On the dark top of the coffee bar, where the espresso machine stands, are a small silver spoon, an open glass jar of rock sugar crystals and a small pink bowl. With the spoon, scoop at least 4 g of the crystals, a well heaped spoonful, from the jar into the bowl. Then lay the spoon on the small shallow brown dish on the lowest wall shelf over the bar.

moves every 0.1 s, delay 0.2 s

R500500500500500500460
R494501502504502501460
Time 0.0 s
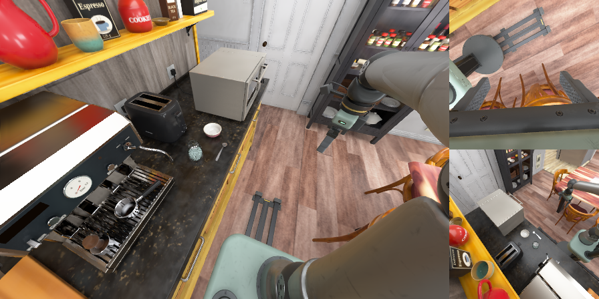C549 R590594341500600501569499572110e553520259

R486502506511505504460
R480503508515508506460
R479504508515509506464
R478505509514509507500
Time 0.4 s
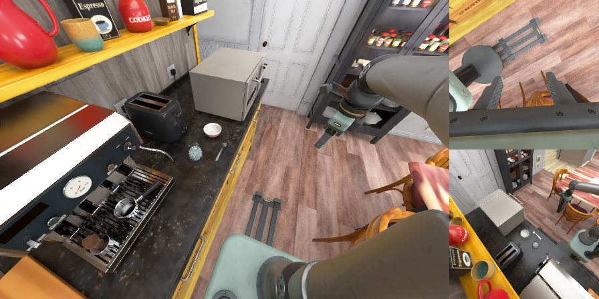C549 R584595343495599515574493566039e552519253

R477505509514510508500
R476506509513510508500
R475507508512510508500
R475509508512511509500
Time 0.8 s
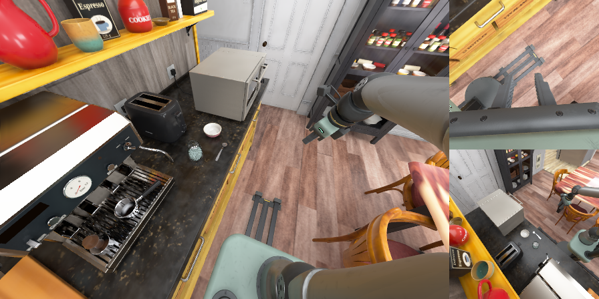C549 R573598347487591539586490551032e550518244

R474509508511511509500
R473510509510512509500
R471511510510512510500
R469513509509513510500
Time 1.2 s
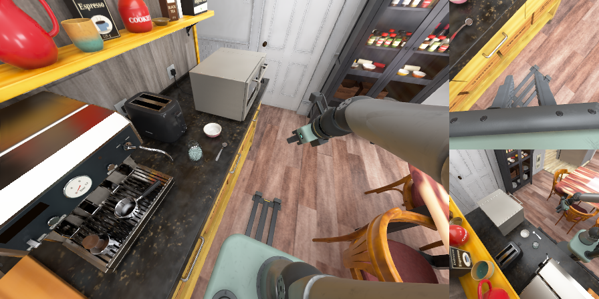C549 R562601351484583554593495535032e548518239

R468514509508513509500
R465516510507514509500
R463518511506515509500
R470515508505512506500
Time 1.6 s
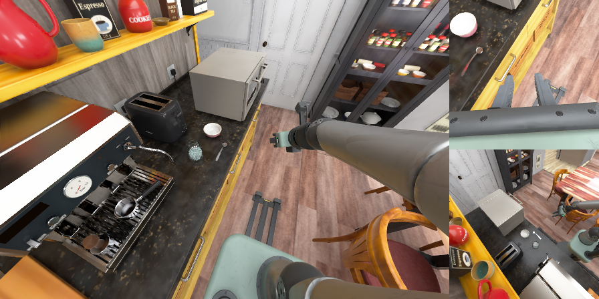C549 R548608355485573567599506515032e548518239

R482509504503507502500
R490505502501505501500
R491505502501504501500e507500507
R491506503501504501500e510500508
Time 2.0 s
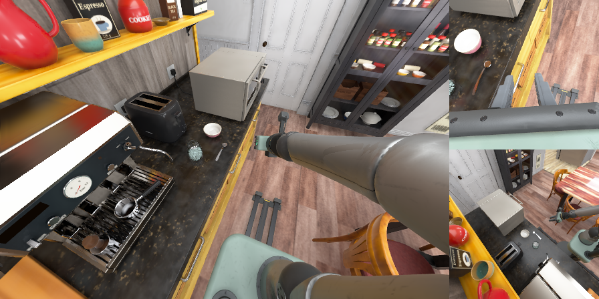C549 R538613357491569572599512501032e549518243

R490506503501504501500e506500509
R490506503501504500500e501500509
R491505502501503500500
R489506502502504501500
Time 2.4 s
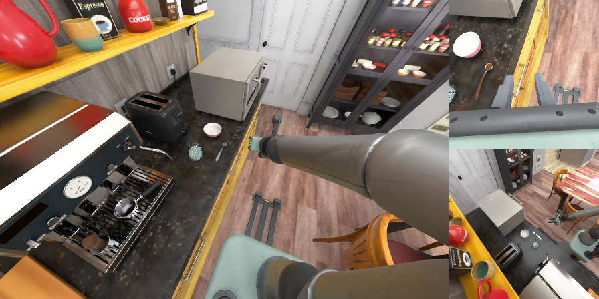C549 R534616358495568573599512495032e551518246

R480513505503508500500
R470520509504513498500
R465524510505514496500
R467524508505513494500
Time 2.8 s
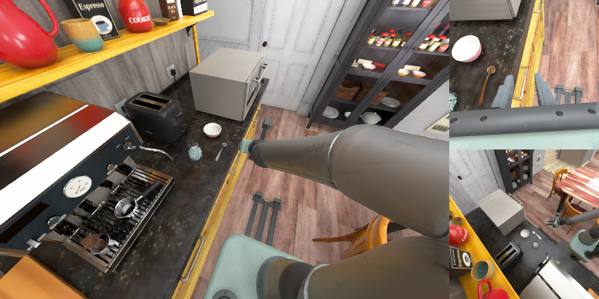C549 R526621361504565576598512484032e543519255

R469524507506512493500
R469524508506510493500
R471523507505507494500
R473522506504505494500
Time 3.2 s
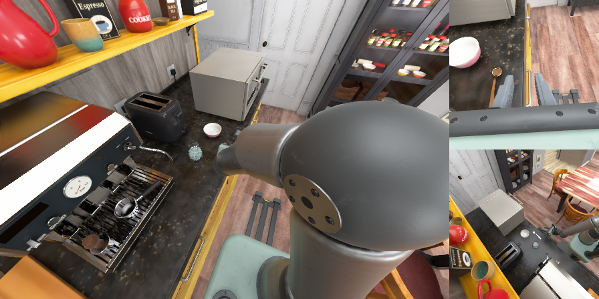C549 R511632364525556579594505467032e521526270

R477521506503503495500
R481518505502501497500
R490510502
R496503500
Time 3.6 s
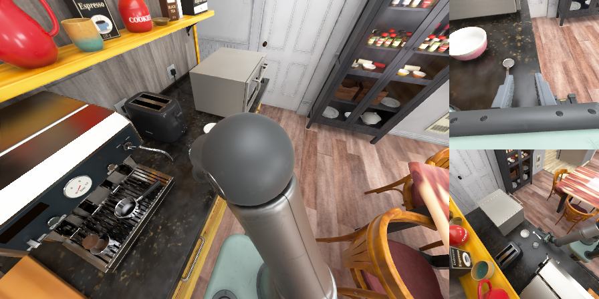C549 R500642366533550580592500462032e506535278

hold
hold
hold
R499500501
R496500501
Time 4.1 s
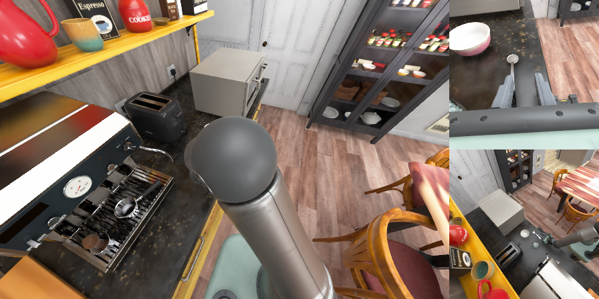C549 R500642366533550580593500462032e505536278

R494501501
R494501501500499500500
R495501501
R496501501
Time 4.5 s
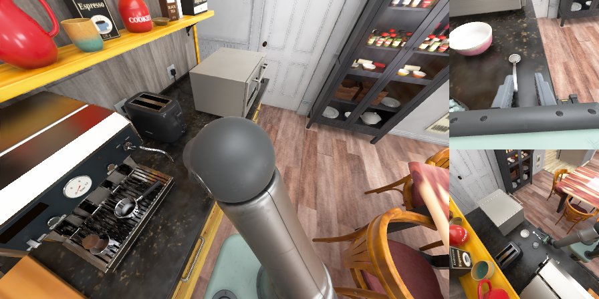C549 R498642367532550580593500462032e504536278

R495502501
R495502501500499499500
R496503501
R497504501
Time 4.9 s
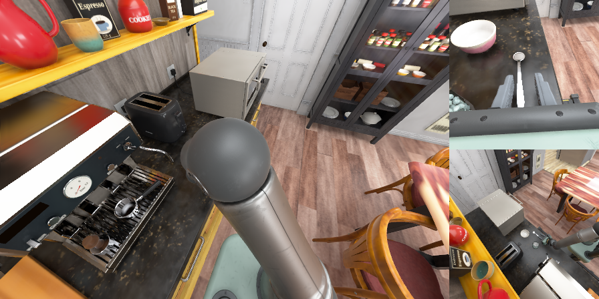C549 R496643367532550580593500463032e503537279

R497505500
R498505500
R499505500
R500505500
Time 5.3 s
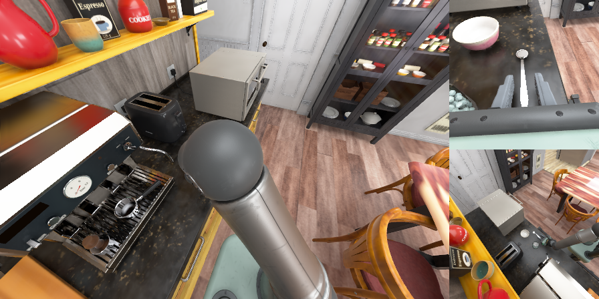C549 R494645367532550581593500464032e501539280

R500505500
R500505500
R500506500
R500506500
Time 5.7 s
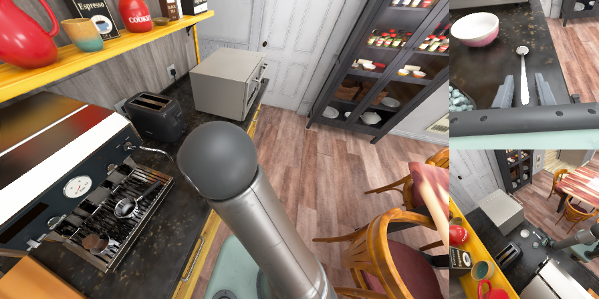C549 R494647367532550581593500464032e500540281

R500500500
hold
hold
hold
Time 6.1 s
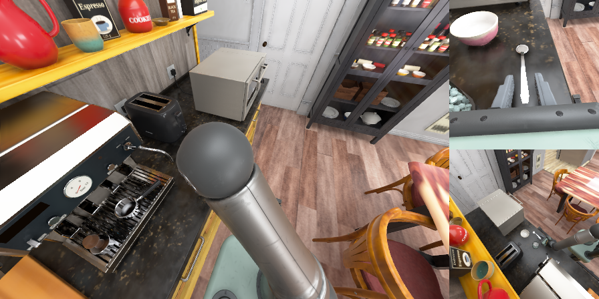C549 R494647367532550581593500464032e500540281

hold
hold
R500500500500500500468
hold
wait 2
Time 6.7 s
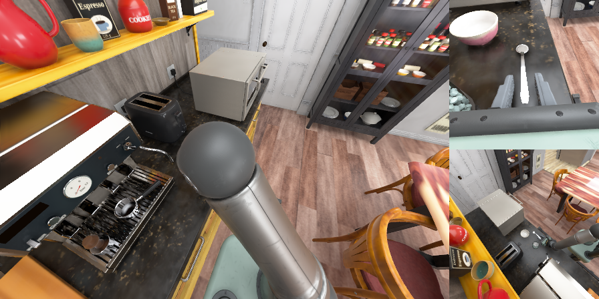C549 R494647367532550581593500464010e500540281

hold
hold
R502487498497494505500
R505473496494488509500
R507469494492486511500
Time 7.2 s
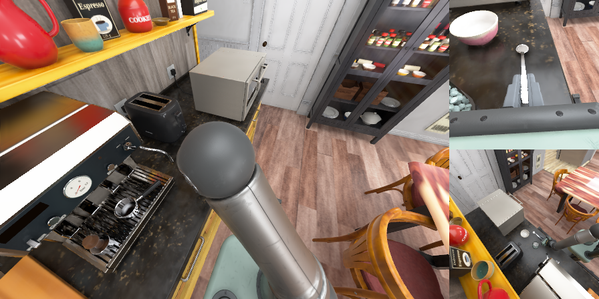C549 R495645367527552581594502467009e504537279

R504472495492486510500
R503473495493486509500
R503475495493485508500
R502476496493484506500
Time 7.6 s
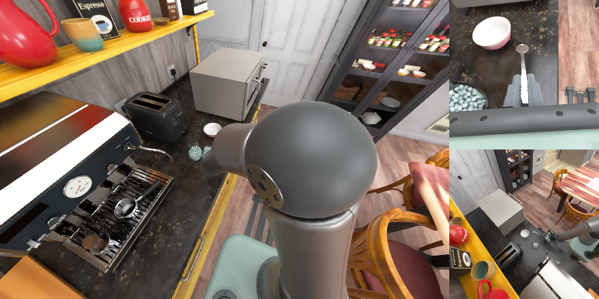C549 R497631364498565576598515490009e524525269

R501477496493484505500
R500477496494483503500
R498478497494483501500
R496480498494483500500
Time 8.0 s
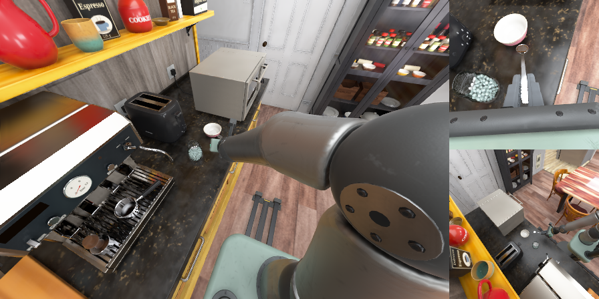C549 R497621363475571566597521514009e537520261

R495482498494482497500
R495484498495483495500
R493487498495484495500
R491490499494484493500
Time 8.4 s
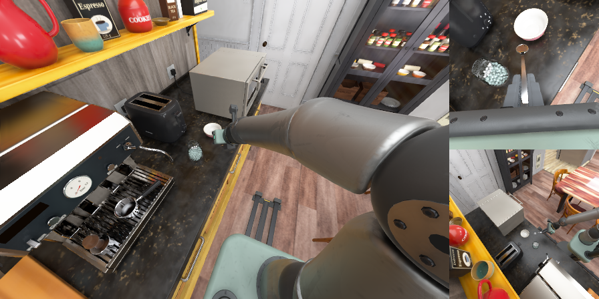C549 R495613362464578551591518537009e540520258

R490492500495484492500
R488493500495484492500
R486494499495485491500
R484495499495485491500e483504510
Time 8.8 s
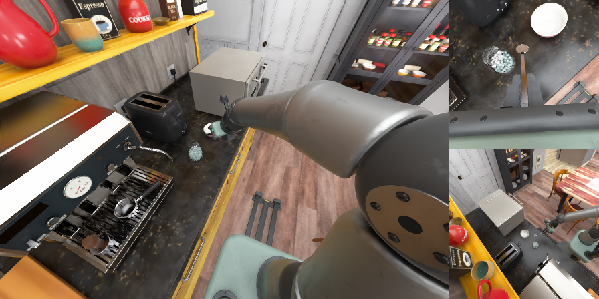C549 R490609361463586535581511557009e537521262

R482495498496485491500e481505510
R480495498496485490500
R479496498496485490500
R477498497496486490500
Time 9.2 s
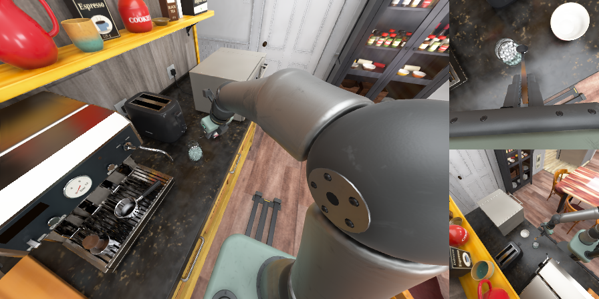C549 R482607360471593521567504574009e529523266

R478500497497487491500
R485500498498492495500
hold
hold
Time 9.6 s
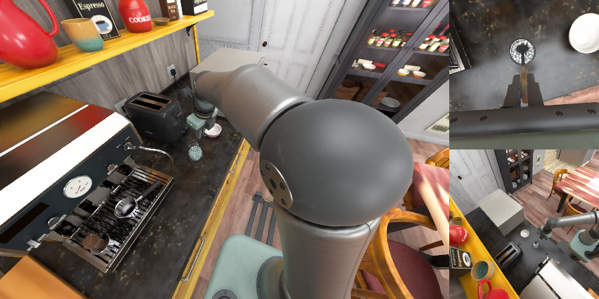C549 R474607359478597514555501584009e522526271

hold
R499502501496500493500
R498504502492500486500
R496507504490500484500
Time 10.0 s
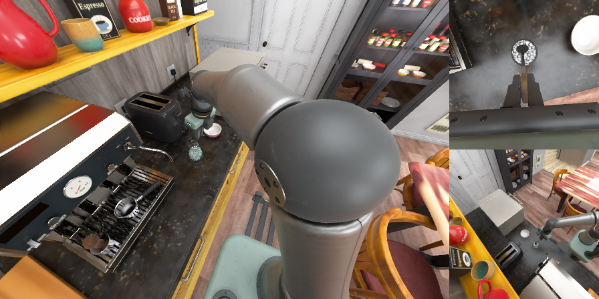C549 R474607359482598511555500584009e520527272

R497509504490500485500
R497512503490500485500
R496514502490500486500
R496515502492500489500
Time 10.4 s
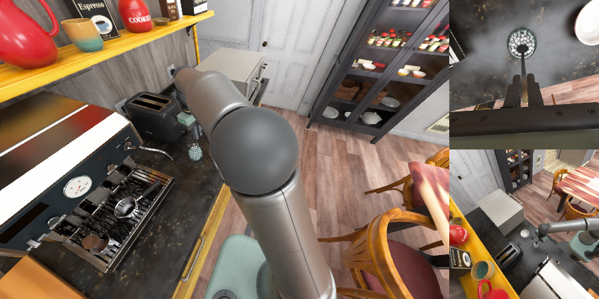C549 R473612361509599495555500584009e507536282

R497515502495500493500
R499514501497500496500
R499513501499500498500
R499512501
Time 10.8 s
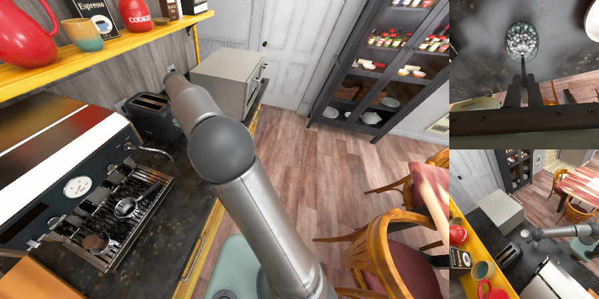C549 R472617361519597487555500584009e500544289

R499511501
R498508502501500502500
R497507502503500504500
R499505500505500507500
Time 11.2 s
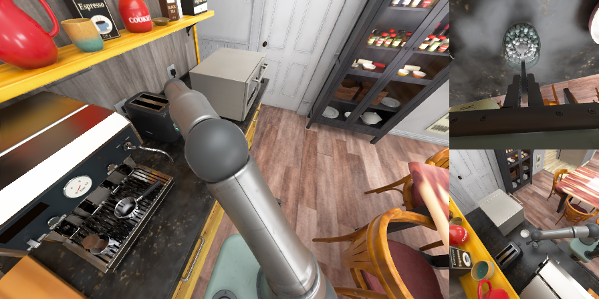C549 R471622362517598489555500584009e499546289

R500504499507500510500
R501503500508500512500
R501503500507500511500
R501502500507500510500
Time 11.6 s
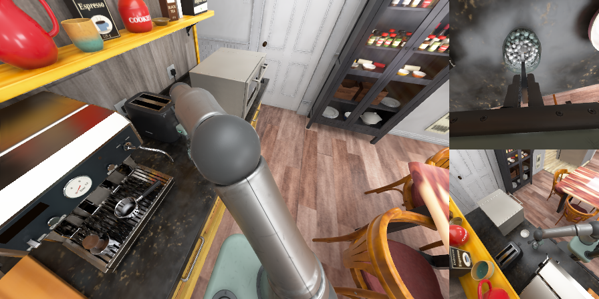C549 R471624362502600499555500584009e505539285

R501501499507500510500
R501500499507500510500
R501500499507500510500
R503500498506500510500
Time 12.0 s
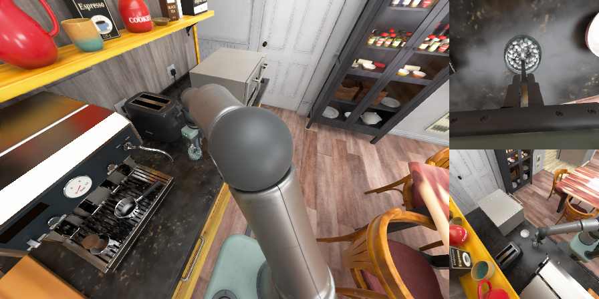C549 R471625362487599509555500584009e512533280

R504499497506500510500
R504498498507500510500
R504498497507500509500
R505498497506500510500
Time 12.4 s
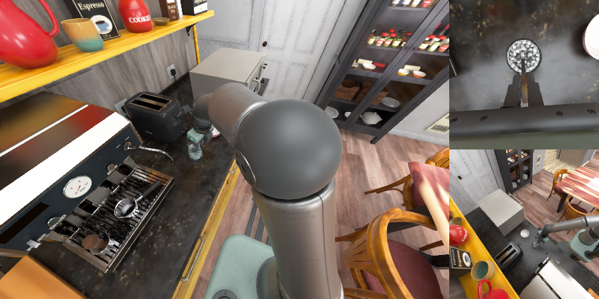C549 R473624361473595518555500584009e520528276

R505499496506500510500
R506499496506500510500
R506499496507500510500
R506500496507500510500
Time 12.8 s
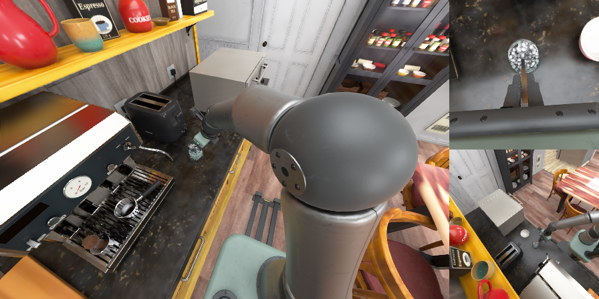C549 R475623359457586528555500584009e528525272

R505501496506500510500
R504502497506499510500
R503503498507499510500
R503503498506500509500
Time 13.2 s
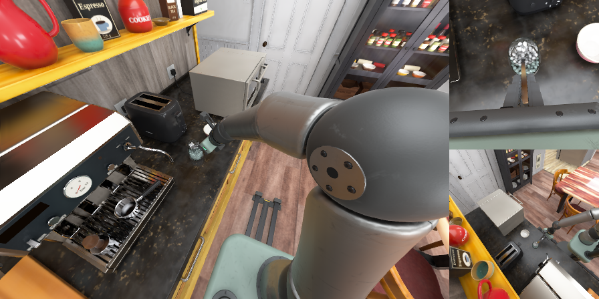C549 R478624358444575536555500584009e535523271

R503501498505500507500
R504499497504500505500
R505499496503500504500
R505498496504500507500
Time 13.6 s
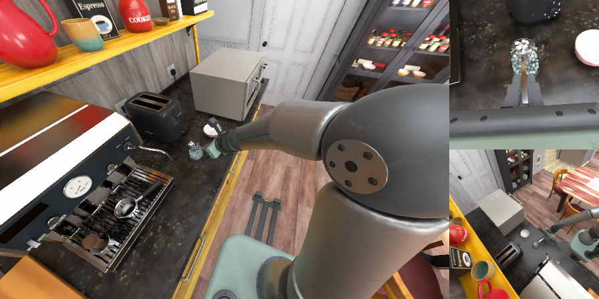C549 R479624357438567541555500584009e538523271

R504499497506500510500
R502499499509500513500
R501499500510500514500
R501499501506500509500
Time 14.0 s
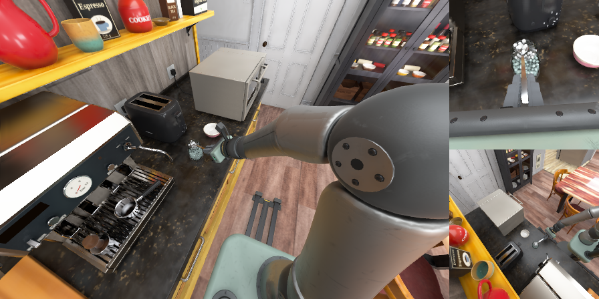C549 R481624355429553546555500584009e539523272

R501499501
hold
hold
hold
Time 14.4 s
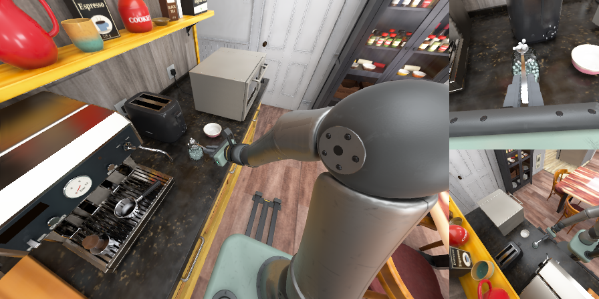C549 R481623355425545549555501584009e538524275

hold
hold
hold
hold
hold
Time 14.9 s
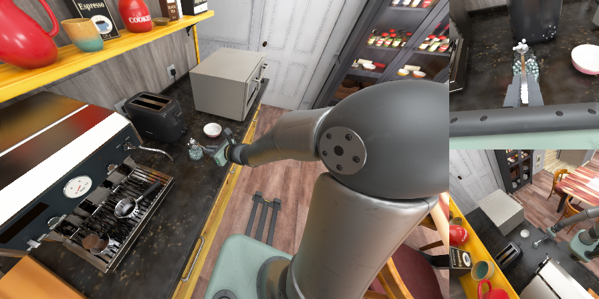C549 R481623355425545549555501584009e538524275

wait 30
R504497511
R509494524
R512495533501500500500
R513498537
R514500538
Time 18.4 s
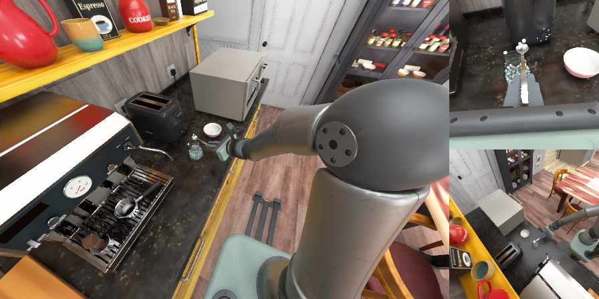C549 R485622367425545549555500584009e539526279

R514501538501500501500e498513525
R513503537
R512504535501500502500
R512504531502501502500
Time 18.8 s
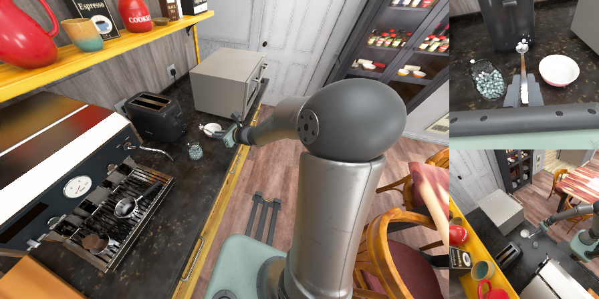C549 R490623383424544549554500584009e539531290

R510504529502501502500
R509505526502500502500
R509506524502500503500
R508506522502500503500
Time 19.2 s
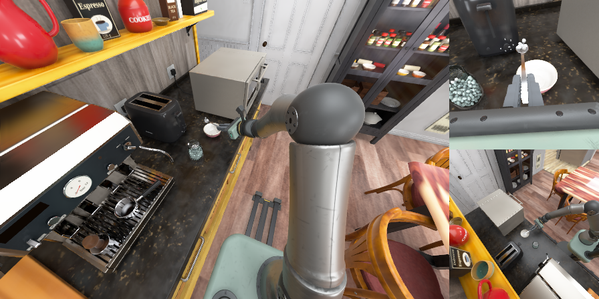C549 R494624395423540550555500584009e540538300

R506505518504499501500
R504503510513495494500
R501501503524490485500
R500499500533485478500e492501500
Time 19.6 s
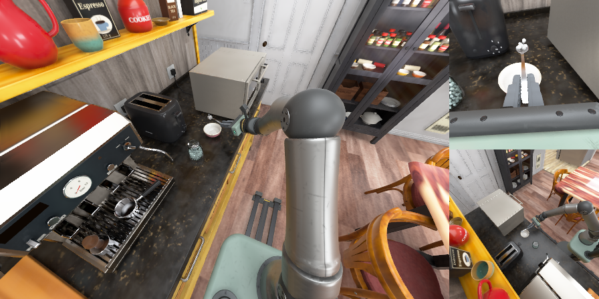C549 R497627402422536551549484586009e541543307

R500500500537482474500
R499500500540481473500
R500500500541481472500
R500500500541481472500
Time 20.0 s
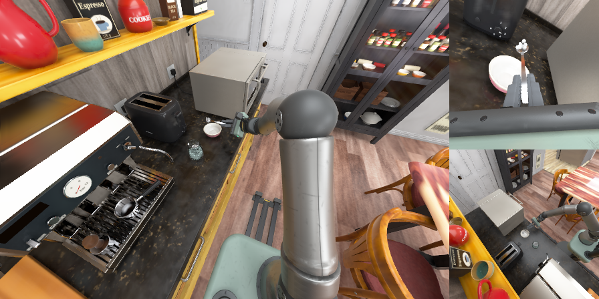C549 R497626402422536551509426566009e538543307

R500500500542481472500e491501500
R500500500542481472500
R500500500541481471500
R501500500541481471500
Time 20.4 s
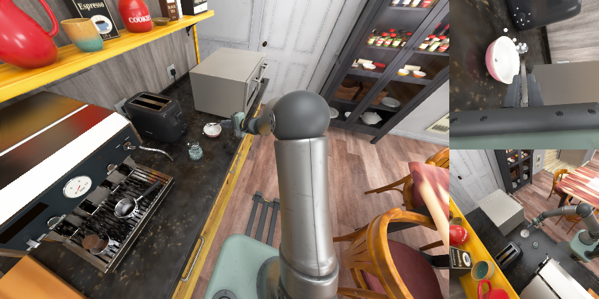C549 R497627402422536551466407513009e535544307

R500500500542480472500
R499500500542480472500e490502501
R500500500541481472500
R499500500538483474500
